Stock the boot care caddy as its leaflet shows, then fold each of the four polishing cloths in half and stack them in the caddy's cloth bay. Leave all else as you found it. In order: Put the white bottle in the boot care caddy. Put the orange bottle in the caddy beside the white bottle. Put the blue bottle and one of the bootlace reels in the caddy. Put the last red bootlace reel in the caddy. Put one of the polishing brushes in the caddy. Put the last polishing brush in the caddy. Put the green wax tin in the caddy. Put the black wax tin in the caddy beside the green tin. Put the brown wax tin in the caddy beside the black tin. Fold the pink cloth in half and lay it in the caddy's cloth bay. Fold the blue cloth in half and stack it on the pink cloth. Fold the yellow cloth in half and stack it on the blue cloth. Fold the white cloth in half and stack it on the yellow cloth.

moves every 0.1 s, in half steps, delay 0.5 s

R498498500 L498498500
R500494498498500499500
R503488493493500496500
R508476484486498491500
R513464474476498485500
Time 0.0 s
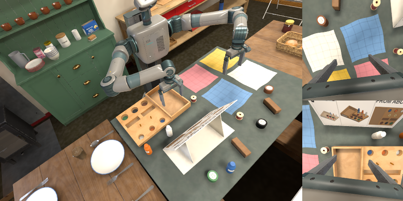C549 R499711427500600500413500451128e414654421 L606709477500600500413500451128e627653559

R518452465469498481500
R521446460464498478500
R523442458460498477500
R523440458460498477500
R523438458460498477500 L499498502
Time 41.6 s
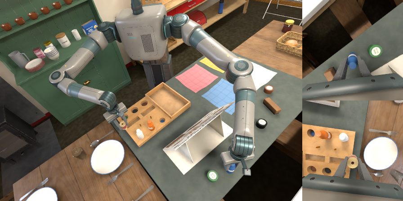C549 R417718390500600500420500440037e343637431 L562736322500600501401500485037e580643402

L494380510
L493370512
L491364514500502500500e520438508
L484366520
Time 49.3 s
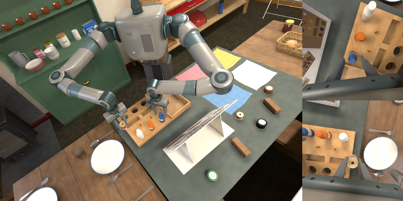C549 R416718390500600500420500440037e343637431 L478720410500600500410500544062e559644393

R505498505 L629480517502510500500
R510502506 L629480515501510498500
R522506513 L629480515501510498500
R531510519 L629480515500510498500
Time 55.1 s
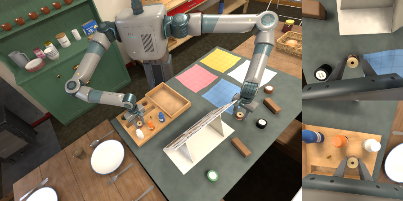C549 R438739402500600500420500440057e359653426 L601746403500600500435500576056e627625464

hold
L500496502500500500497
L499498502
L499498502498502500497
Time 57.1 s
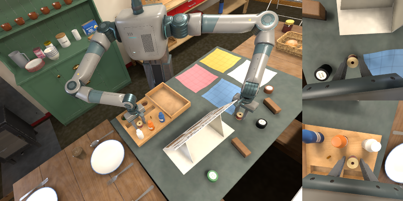C549 R438739402500600500420500440057e359653426 L601746402500600500435500576039e627624464

R482402500500504500500 L476386528e513486563
R458414497500510500500 L450394532e509494549
R433430493500514500496 L428404533e503496530
R403448490500520500500 L408416536e500500510
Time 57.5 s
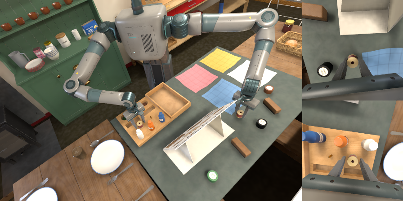C549 R438732402500600500420500440057e358649425 L601737404500600500435500576039e628622470

R384460488500524500497 L396422537e501504496
R376466488500528500500 L391430534
R374468486500528500497 L388438528
R374468488500528500500 L384456515
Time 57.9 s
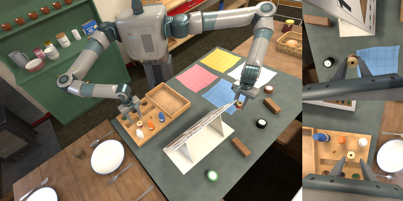C549 R433717402500600500417500444055e351639426 L595719409500600499435500576039e630620480

R374468486500528502500 L379472500
R374468486500528502500 L372488487
R373468484500528500497 L368496480
R372468487500526500500 L367500476
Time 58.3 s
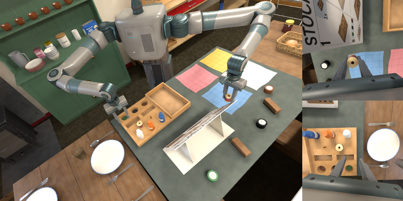C549 R413710399500600500410500457049e336634436 L577706414500600499435501576039e630620479

R372468489500526500497 L367500476
R372468489500526500500 L367500476e423512346
R374468488500528502497e463476554 L367500476e412514350
R378470489500528502500 L370502479e403510358
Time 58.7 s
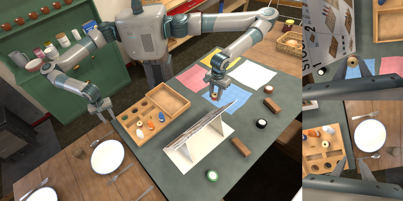C549 R391705396500600500404500473046e324630448 L556703413500600500435500576039e626622459

R389472489500524502500 L369504485500498500500
R414478491498518500500 L370510498500496500500
R439482496498514500500 L369510510500494500500
R467490499 L369514520500492502500
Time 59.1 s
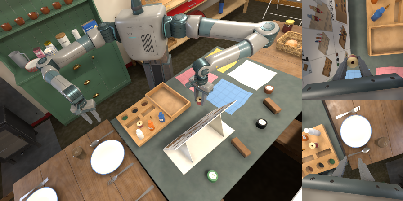C549 R367699393500600500400500490040e315627459 L530703407500600500435500576039e613625433

R486494501 L370514524499490502500
L373516526499490502500
L373518526499490502500
L371518528500490502500e356530437
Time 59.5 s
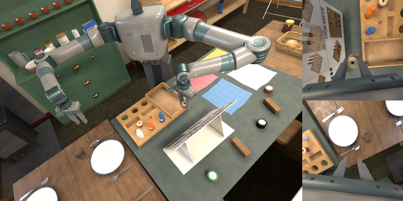C549 R353696392500600500400500501040e311624466 L511705406501600500434500575039e594628411

L371518528500490500500e356528445
L377524527500492500500e359526457
L388534522e372536472
L408548518500496502500
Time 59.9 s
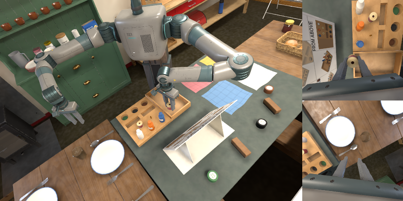C549 R351695392500600500400500502040e310624467 L488708410500600500429500571039e571634396

L431558514
L457562510
L479560507
L492556502
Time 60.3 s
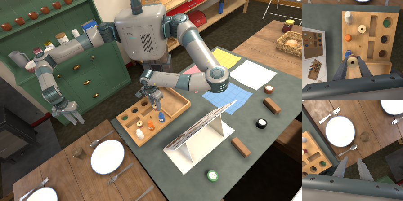C549 R351696392500600500400500502040e310624467 L466712414501600500426501567039e546638387

L500550500
L502540501
L502528501
hold
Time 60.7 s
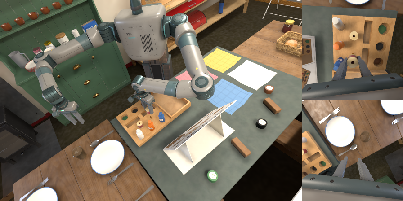C549 R351696392500600500400500502040e311624467 L457723416501600501425500566039e536647387

hold
hold
hold
hold
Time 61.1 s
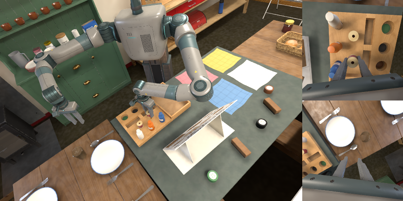C549 R351695392500600500400500502040e310624467 L456731416500600501425500566039e536652389

L504498501
R506496501 L507500503
hold
hold
L502498501
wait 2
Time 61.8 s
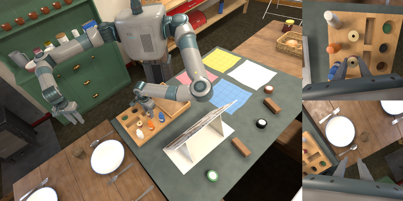C549 R351696392500600500400500502040e311624467 L456731416500600500425500566039e536652389

hold
L502502501
L502508501
L502514501
L502518501
L502522500
L502526500
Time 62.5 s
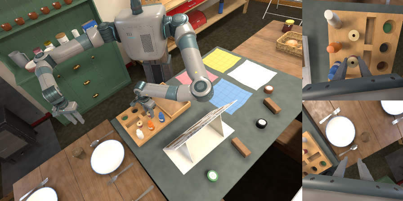C549 R351695392500600500400500502040e311624467 L457731416500600500425500566039e537653389

L502528501
L503524503
L502516501498500500500
Le498498499
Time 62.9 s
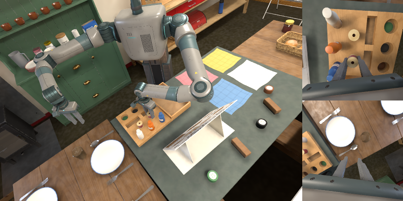C549 R351695392500600500400500502040e311624467 L457734416500600500425500566039e537654390

hold
hold
hold
L502502501500500500519
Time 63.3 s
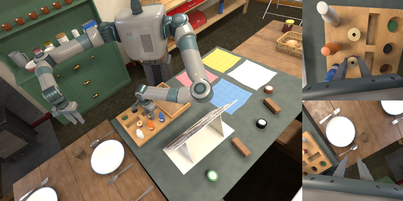C549 R351695392500600500400500502040e311624467 L457739416500600500425500566039e537657391

hold
hold
hold
hold
